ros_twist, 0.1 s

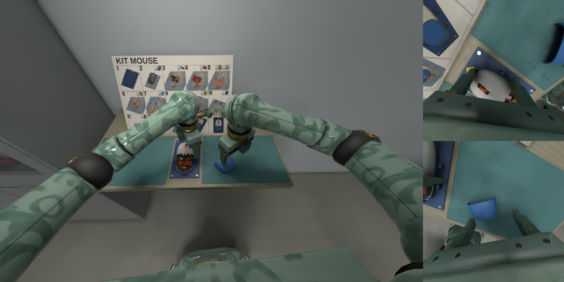R 436 -117 57, 1 0 -100, 52 -85 1, 82. L 512 32 28, 0 0 -100, -95 -32 0, 78. Base. Head -6 51. Camera 163 -8 487, 63 -7 -77, -11 -99 0

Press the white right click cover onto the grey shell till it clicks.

right_twist: {linear: {x: 0.000, y: 0.000, z: 0.000}, angular: {x: 0.00, y: 0.00, z: 0.00}}
right_gripper: {position: 0.082}
left_twist: {linear: {x: 0.001, y: 0.000, z: 0.034}, angular: {x: 0.00, y: 0.00, z: 0.00}}
left_gripper: {position: 0.069}
cmd_vel: {linear: {x: 0.000, y: 0.000}, angular: {z: 0.00}}
head: {pan: 0.00, tilt: 0.00}
